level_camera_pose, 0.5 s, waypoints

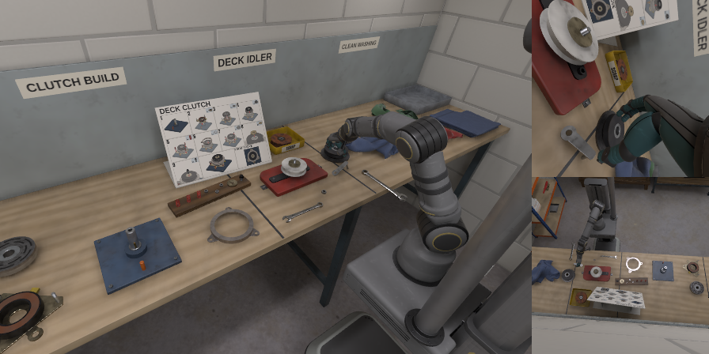R 321 620 1008, 37 89 27, -58 0 81, 59, tips 13 3 105, 20 75 105, 6 75 105. Base. Camera 735, 3 61 79, 100 -5 0
R580655502537589527442500581059t500500500i500500500m500500500 B500500500

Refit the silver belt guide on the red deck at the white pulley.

R586669503542586530441500581060 B500501500
